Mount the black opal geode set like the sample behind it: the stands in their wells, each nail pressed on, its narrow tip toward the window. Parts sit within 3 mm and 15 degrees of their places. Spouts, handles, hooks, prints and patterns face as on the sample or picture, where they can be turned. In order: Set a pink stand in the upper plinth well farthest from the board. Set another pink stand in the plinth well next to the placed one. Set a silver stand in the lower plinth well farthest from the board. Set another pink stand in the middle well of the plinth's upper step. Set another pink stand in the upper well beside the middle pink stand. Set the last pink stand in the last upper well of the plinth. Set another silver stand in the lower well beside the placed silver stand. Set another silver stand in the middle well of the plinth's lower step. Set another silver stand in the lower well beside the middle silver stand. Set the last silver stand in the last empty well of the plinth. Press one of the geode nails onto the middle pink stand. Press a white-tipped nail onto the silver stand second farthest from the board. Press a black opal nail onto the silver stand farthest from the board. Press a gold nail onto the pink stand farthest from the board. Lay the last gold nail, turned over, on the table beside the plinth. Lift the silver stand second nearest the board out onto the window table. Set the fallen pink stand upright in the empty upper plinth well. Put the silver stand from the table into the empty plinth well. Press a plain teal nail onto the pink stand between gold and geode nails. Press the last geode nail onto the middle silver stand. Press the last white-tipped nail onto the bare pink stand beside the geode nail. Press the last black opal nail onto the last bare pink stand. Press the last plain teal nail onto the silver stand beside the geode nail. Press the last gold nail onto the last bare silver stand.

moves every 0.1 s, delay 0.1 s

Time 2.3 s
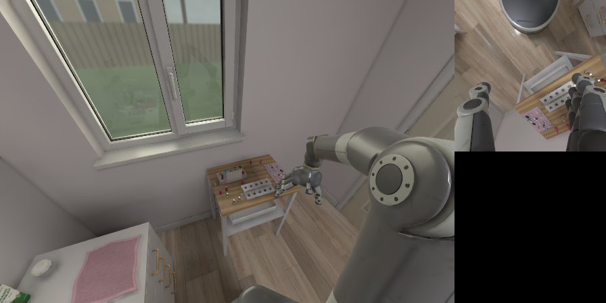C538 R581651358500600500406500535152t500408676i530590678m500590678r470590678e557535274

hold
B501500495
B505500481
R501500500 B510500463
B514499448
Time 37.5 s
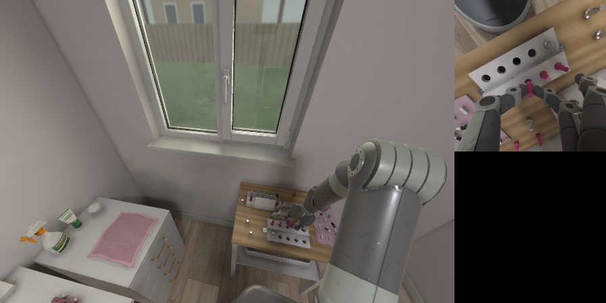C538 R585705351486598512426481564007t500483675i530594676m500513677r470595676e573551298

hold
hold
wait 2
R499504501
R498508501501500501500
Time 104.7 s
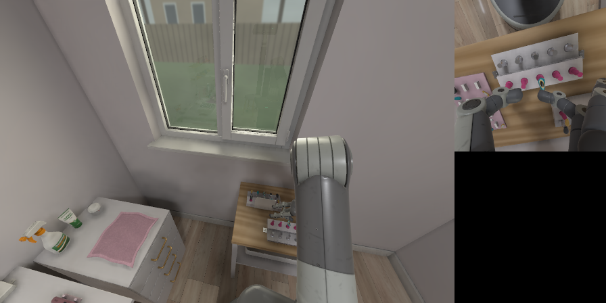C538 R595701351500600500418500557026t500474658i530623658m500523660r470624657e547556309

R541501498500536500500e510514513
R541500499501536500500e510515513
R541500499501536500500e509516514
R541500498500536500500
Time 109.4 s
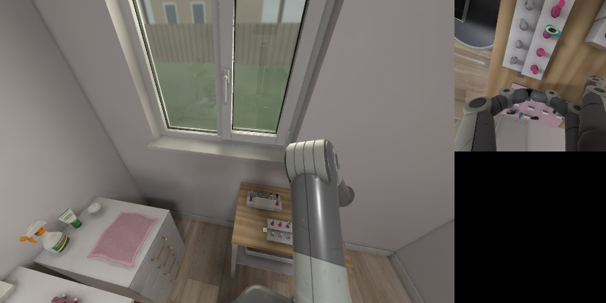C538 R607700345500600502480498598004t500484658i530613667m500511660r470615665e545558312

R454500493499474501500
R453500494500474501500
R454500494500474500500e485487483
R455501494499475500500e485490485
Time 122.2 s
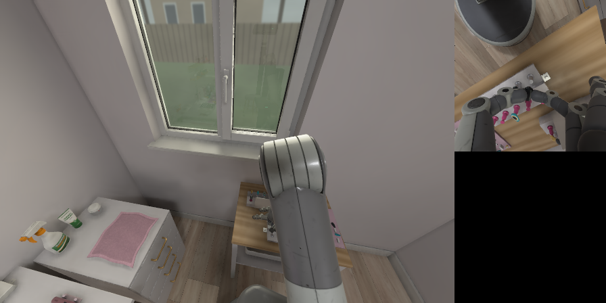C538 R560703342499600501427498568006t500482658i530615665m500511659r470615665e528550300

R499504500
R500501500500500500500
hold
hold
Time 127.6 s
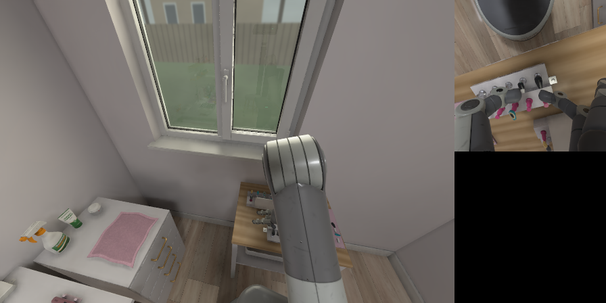C538 R569704341502600499424502565030t500472657i530625657m500525660r470623658e530553304

R530500498501541501500r500502498
R530500499501540500500
R530500499501540500500
R529500498501540500500e500514513
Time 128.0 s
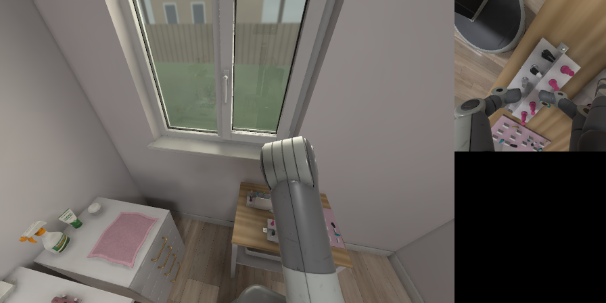C538 R584705341500600500485500599030t500472657i530625657m500525660r470623659e531558310

R530500498501540500500e499516514
R529500499501539499500e500516514
R529500499501539499500r500503497e500516514
R529500499501540499500e500519515
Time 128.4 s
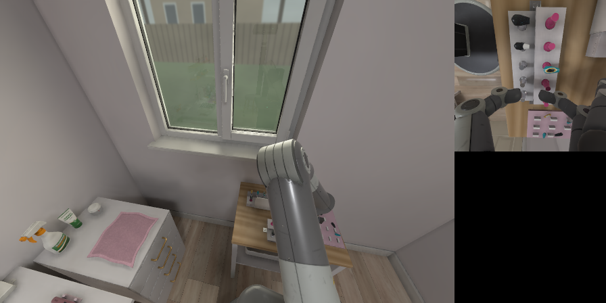C538 R597704340501600501545499589030t500472657i530625657m500525660r470623659e531565316

R529500499501540499500e501520515
R529500499501540499500e501521515
R530500498501540499500e502523516
R530500498501540499500e503524516
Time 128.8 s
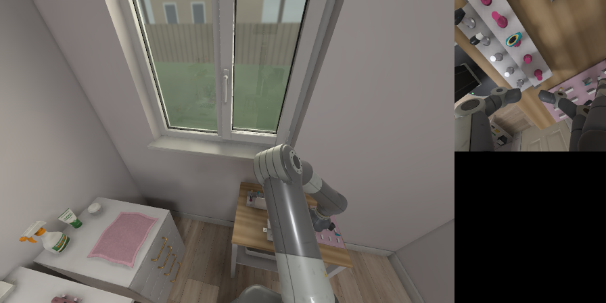C538 R608704340502600501585497553030t500472657i530625657m500525660r470622659e532574323

R529500499501540498500
R529500502500540498500
R528500505500537499500
R523502514500526499500
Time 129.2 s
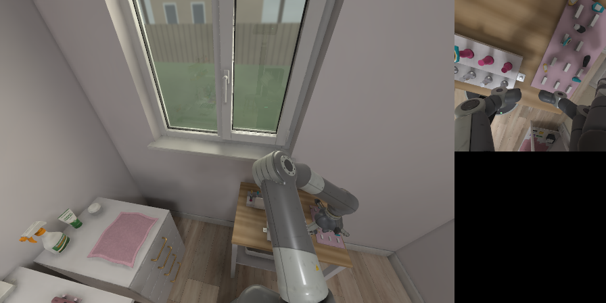C538 R623704340504600499599495488030t500472657i530625657m500525660r470622659e535586330

R516505521500515499500e506523510
R509515520500507499500e505523509
R505525514e506522508
R503522506e505517506
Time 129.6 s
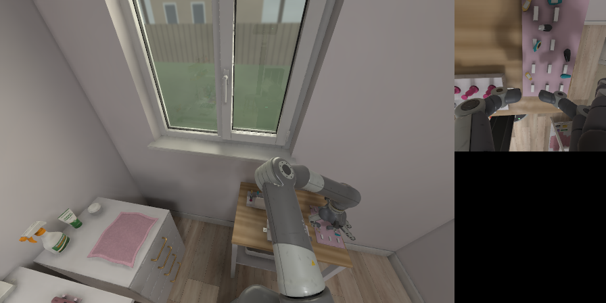C538 R628711348505600498596495474030t500472657i530625657m500525660r470622659e538596334

R501513502
R499505500
hold
hold
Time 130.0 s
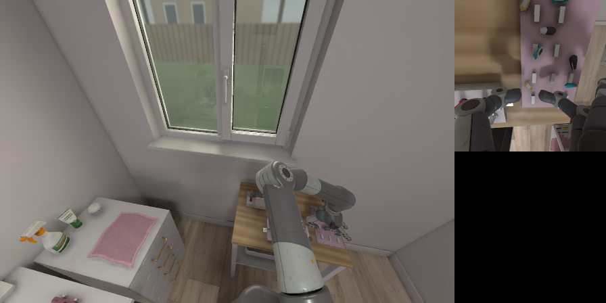C538 R628714349505600498596495474030t500472657i530625657m500525660r470622659e539599335

hold
hold
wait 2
R500508501500506500500t500505500m500495500r500502498
R500515501500510500500
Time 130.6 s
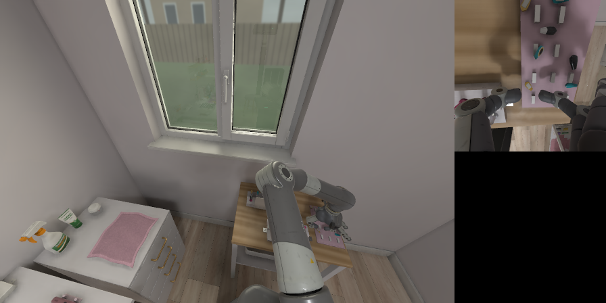C538 R628717349505600498595495469026t500474657i530625657m500523660r470622659e539600335

R500517501500507500500m500495500
R500514501501503500500t500503500m500495500r500503497
R500509500t500503500m500495500
R500505500500500500500m500495500
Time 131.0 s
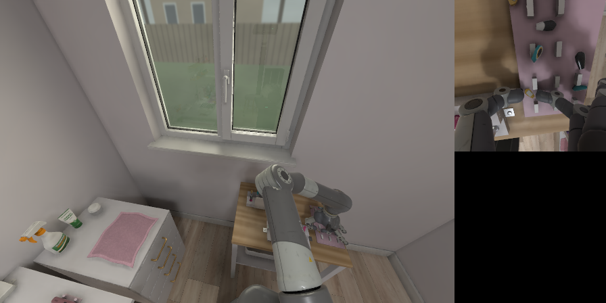C538 R628722349505600499593495464016t500478657i530625657m500517660r470621660e540604336

R500503499t500503500m500495500
Rt500503501m500495500
R501503499t500504501m500495500
Rm500495500
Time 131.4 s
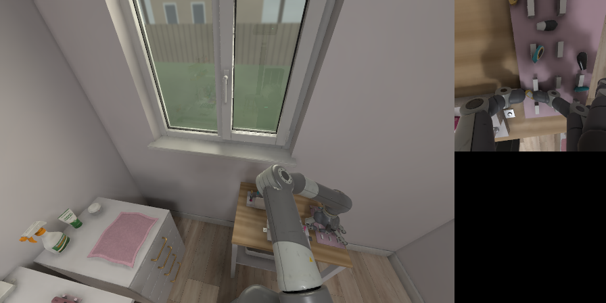C538 R628722349504600498593495464010t500480657i530625657m500513660r470621660e540604336

Rt500504501m500495500
Rm500495500
Rt500499500m500499499
Rt500501499i500498502m500497498r500503498
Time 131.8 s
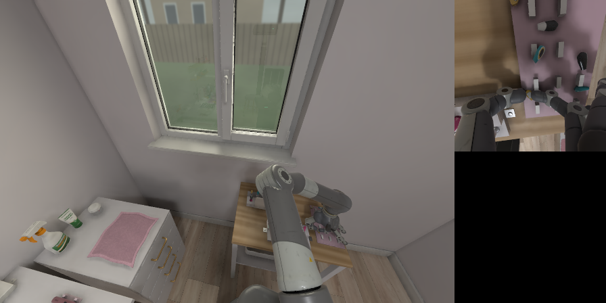C538 R628721349505600499593495465007t500480658i530625657m500511660r470621660e540604336

R502503499t500503499i500493506m500495497r500498501
R501501499m500496498r500495504
R501499499i500492506m500496498r500492506
R502496499i500492506m500496498r500492506
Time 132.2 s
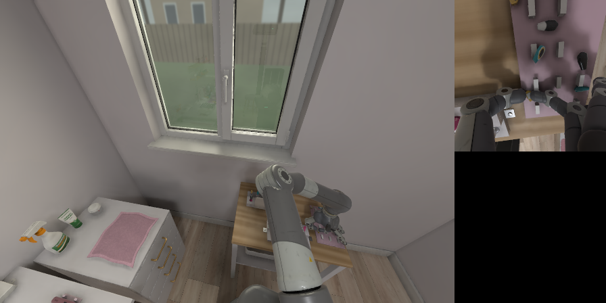C538 R628721349505600498593495465005t500481657i530618663m500510660r470617663e540604336

R501489499t500503499i500492506r500492506
R500481500t500503499i500492505m500495498r500492505
R497467500500498500500t500502500i500494504m500497499r500493504e492480494
R493457499500494500500i500497501r500497501e488471490
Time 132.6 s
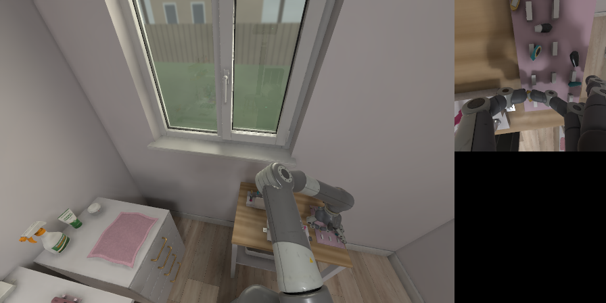C538 R627710349505600499594495467004t500482657i530608670m500510660r470606670e537598334

R483462499500485501500t500501500e485467487
R474475499500477502500i500501499r500503498
R468489498499472502500m500496498r500502499
R465497498499469502500t500503499i500500501m500495497
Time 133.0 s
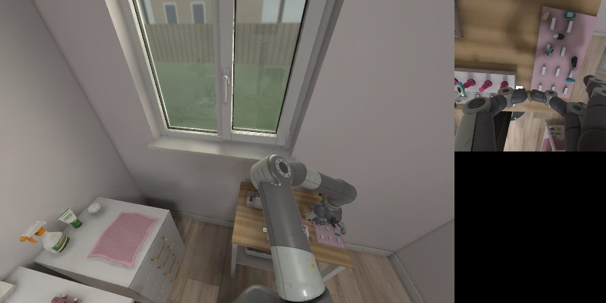C538 R615701348503600500600497502004t500482658i530608669m500510661r470608669e531584328

R466502498499471501500i500498502m500494497r500498502
R472505499500476501500i500495503r500495503e489486490
R483506499500485501500i500497502r500494504e495495496
R493505500499494501500i500497501
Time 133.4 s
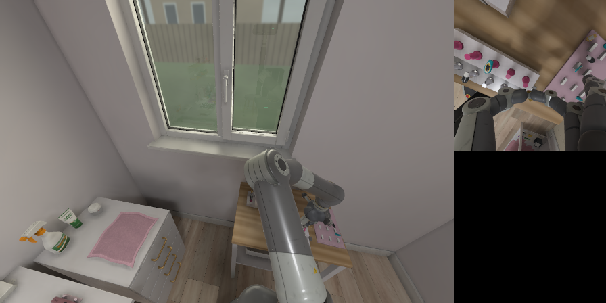C538 R605703348502600501594497533004t500483658i530605671m500510661r470604672e526577324

R499503500i500497502r500496502
R500501500500500501500t500502499i500498501m500495497r500499500
Ri500502499m500496498r500503498
Ri500505497r500506496
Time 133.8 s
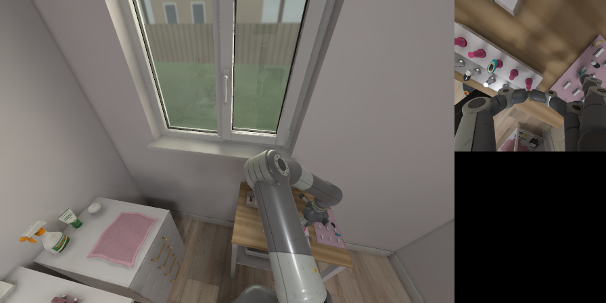C538 R605703348501600501594498533004t500483657i530604672m500510661r470603672e526578324

Rr500506496
Ri500505497r500505497
hold
hold
R500505502
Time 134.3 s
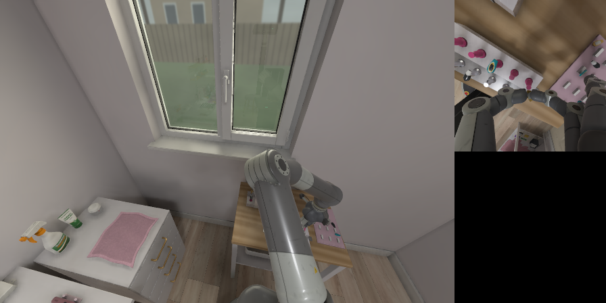C538 R605703348501600501594498533004t500483657i530609669m500510661r470609668e526578324

R500510504
R500511503
R500508501
R500504500
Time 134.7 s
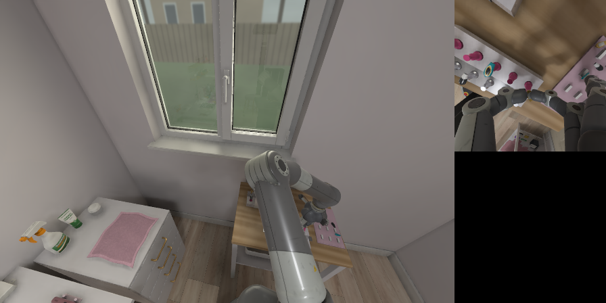C538 R605707349501600500594499533004t500483657i530609669m500510661r470609668e527580326

hold
hold
R500500500
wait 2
Rt500501500m500498499
Rt500500501m500499500
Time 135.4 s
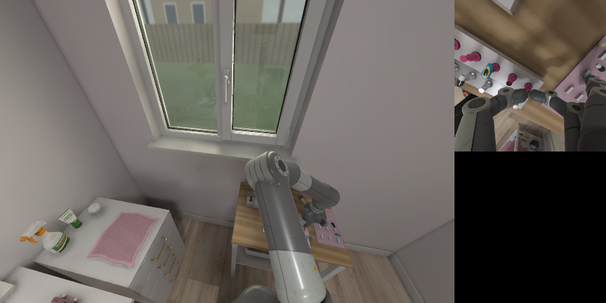C538 R605708349501600501594498533004t500483657i530609669m500510661r470609668e527581326

Rt500498500m500502500
Rt500497500m500503500
Rt500495500m500505500
Ri500504497m500508500r500504497
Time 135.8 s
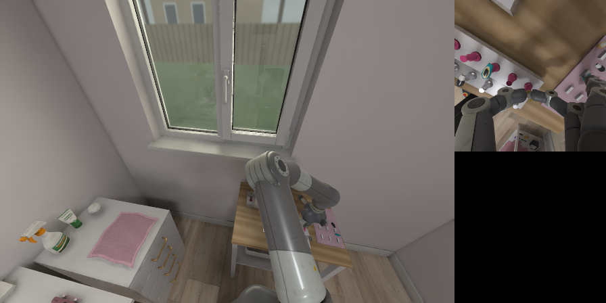C538 R605708349501600501594498533009t500480658i530609669m500512661r470609668e527581326

Rt500499500i500509493m500506499r500509493
Rt500501500i500512491r500511492
Ri500510492r500509493
Ri500507494r500506495
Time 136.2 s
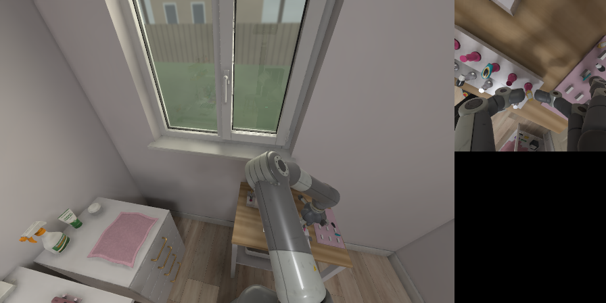C538 R605708349501600501594498533016t500479658i530620661m500518660r470620661e527581326

Rr500505496
Ri500503498
hold
hold
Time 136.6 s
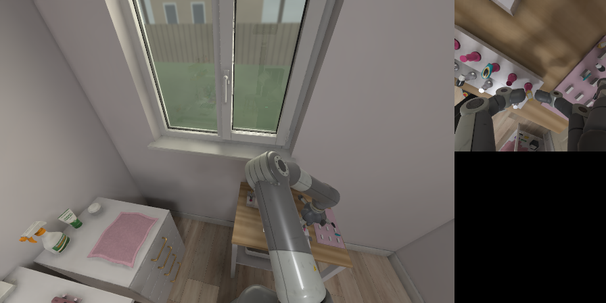C538 R605708349501600501594498533015t500480658i530625657m500518660r470625657e527581326

R500500500502500500500
R500500499504500501500
R500501499511500504500
R500502498520500507500e537474490
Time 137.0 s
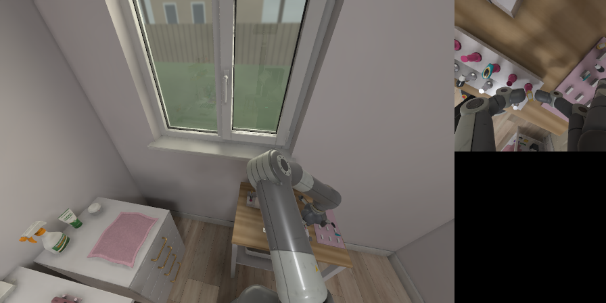C538 R605708349497599513594498533015t500480658i530625657m500518660r470625657e532577324

R500501497525500508500
R501500497526501509500
R500501498527501509500
R501501498527500509500
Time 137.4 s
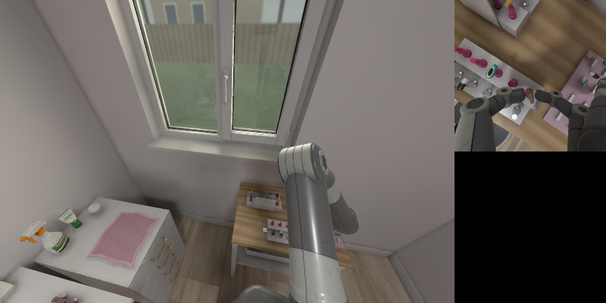C538 R604709349486586549595498532015t500480658i530625657m500518660r470625657e553569320

R501501498527500509500e562515498
R501501498527501509500
R501501499527501509500
R501501498527501509500
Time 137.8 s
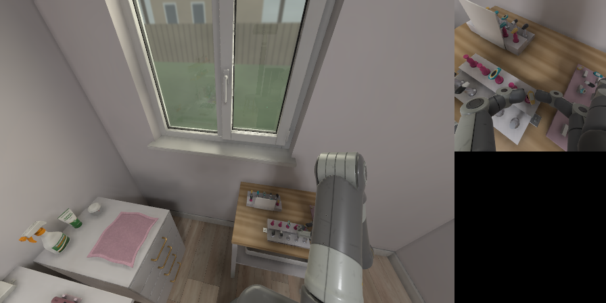C538 R604708349478563575595497530015t500480658i530625657m500518660r470625657e580577318

R501502498526501510500
R500502498525501509500
R500501498521500508500
R501500499514500506500
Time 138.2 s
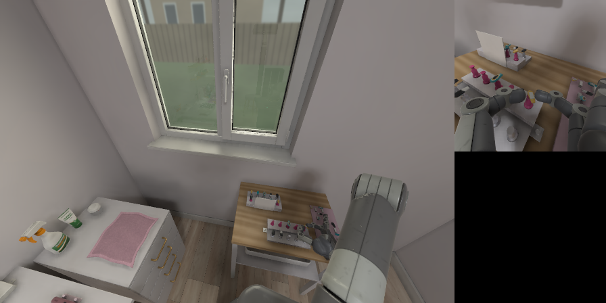C538 R604708349474531592596498528015t500480658i530625657m500518660r470625657e607592310

R500500500507500503500
hold
hold
hold
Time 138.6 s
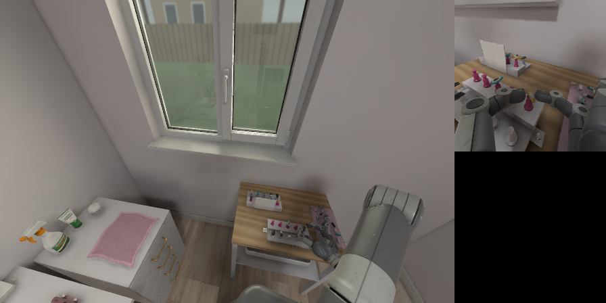C538 R604708349473524593596499528015t500480658i530625657m500518660r470625657e611596307

Rt500505500m500495500
hold
Rm500495500
Rt500504500m500495500
Rt500500499m500498498r500499501
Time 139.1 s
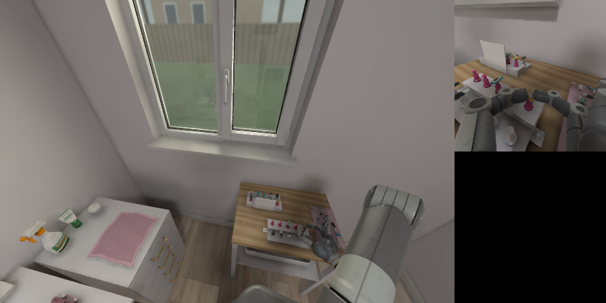C538 R604708349473524593596499528007t500484658i530625657m500514661r470625657e611596307

Ri500497503m500497498r500494505
Ri500495505r500493506
Rt500502499i500494505m500497499r500492506
Ri500495504r500492506
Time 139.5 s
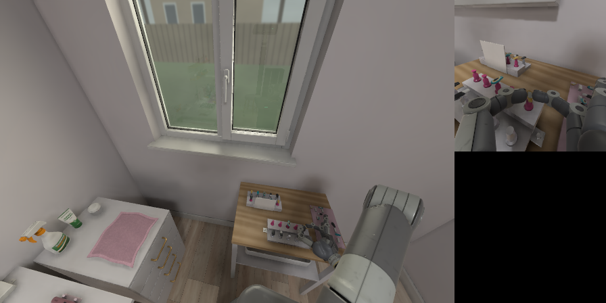C538 R604708349473524593596499528007t500483658i530620661m500513660r470618662e611596307

R500499499
R501497499498500500500r500495504
R501494498496500499500i500502498
R500491498494500498500
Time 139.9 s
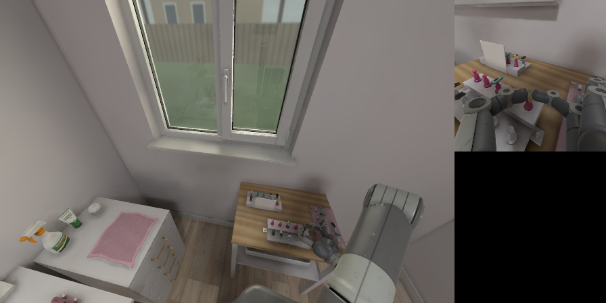C538 R605707348473527592596499528006t500483658i530614666m500513660r470612667e609593308

R500489497491500496500
R501487498489500496500
R501485500491499497500
R502486504491496496500e469475507
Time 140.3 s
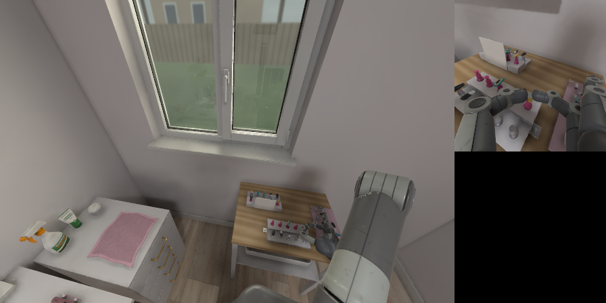C538 R605701347474541588596498529006t500483658i530612668m500513660r470611668e598581311

R506491509486493493500e456474512
R507495514481490489500
R507496516479489486500
R508497516478489484500
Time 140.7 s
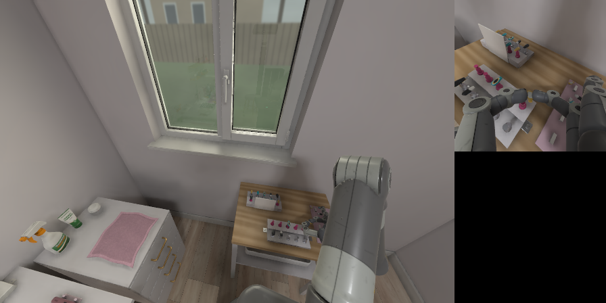C538 R608699353472568567589493545006t500483658i530611668m500513660r470611668e577570316

R508498516479489482500
R508498516480488481500
R508498516481487480500e448501510
R507498516483487478500e448507510
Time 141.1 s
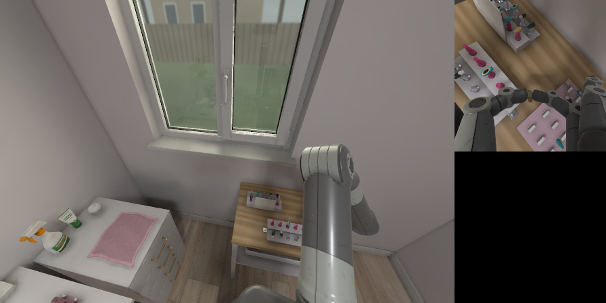C538 R612699359484590540576485563006t500483658i530611668m500513660r470611668e555568319

R506500516484487477500e448512510
R506500515485487477500e449517510
R506501515486486476500e449521509
R506501515488485475500e448525507
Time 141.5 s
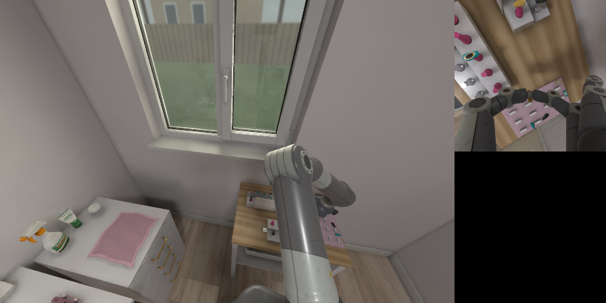C538 R615698364507597521558479579006t500483658i530611668m500513660r470611668e534574323

R505501515490485474500
R505501514491484474500
R505502514492484474500
R506503513493484473500
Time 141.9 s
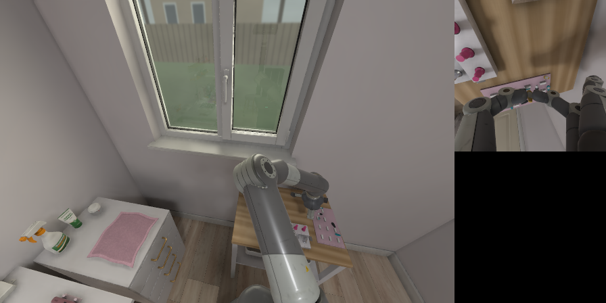C538 R619698371543589514525473593006t500483658i530611668m500513660r470611668e514585324

R506504512494484472500e456540497
R506510511496484474500e466539498
R505525509497486478500e482533502
R504539505498490484500e502522508
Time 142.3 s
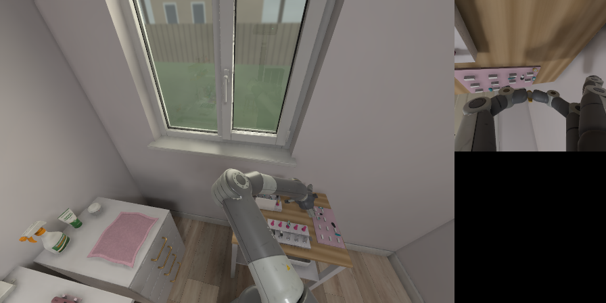C538 R622705377567571522495475597006t500483658i530611668m500513660r470611668e501600324

R503549501499495491500e522512514
R501546499e529505515
R499531500e524501511
R499514500e512499505
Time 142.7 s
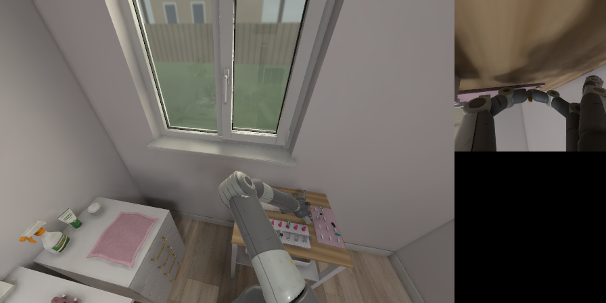C538 R622720376571567523492476597006t500483658i530611668m500513660r470611668e509605329

R499505500e506499502
Re503498501
Re501497500
Re501499500
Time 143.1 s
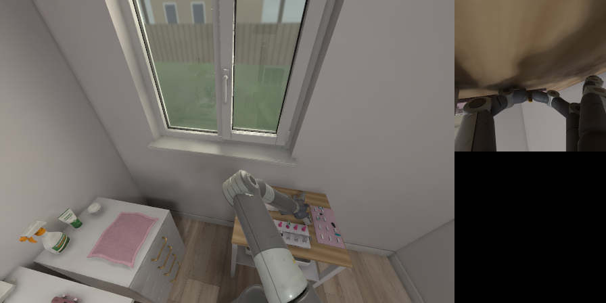C538 R622721377570567523491476597006t500483658i530611668m500513660r470611668e511605330

Re500500500
Re500500500
Re500500500
Ri500503498m500498499
Rt500501500i500501500m500499500
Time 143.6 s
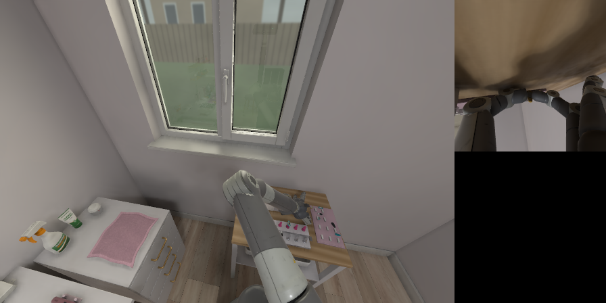C538 R622721377570567523491476597006t500483658i530611668m500513660r470611668e511604330

Rt500499500m500501500
Rt500497500m500503500
Rt500495500i500498501m500504500
Rt500492501i500501500m500507500r500502498
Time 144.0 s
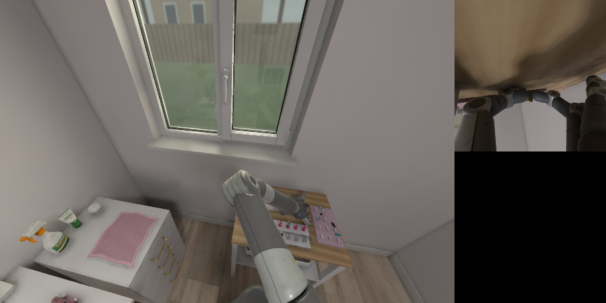C538 R622721377570567523491476597010t500482658i530612667m500515660r470611668e511605330

Rt500491501i500508494m500507500r500508494
Rt500492501i500511492m500505500r500510492
Rt500493500i500510492r500510492
Ri500507494r500507494
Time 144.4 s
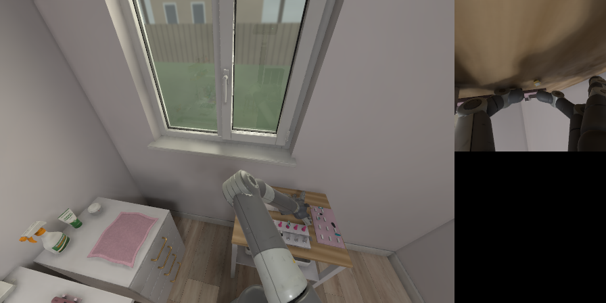C538 R622721377570567523491476597023t500475658i530619662m500522660r470618662e510605330

hold
Rr500503498
hold
Rt500498502i500501499
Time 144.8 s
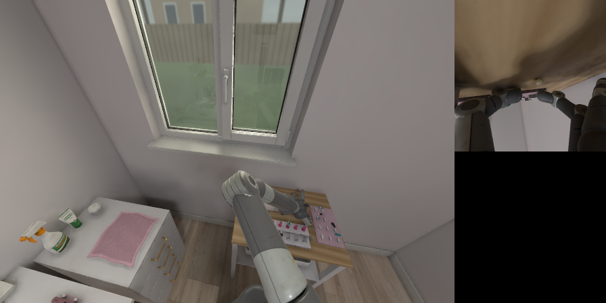C538 R622720377570568523491476597025t500473657i530624658m500522660r470625656e510605330

R500498500
R500490500500500502500
R500484501499499506500
R501484500498499514500t500502500i500502498
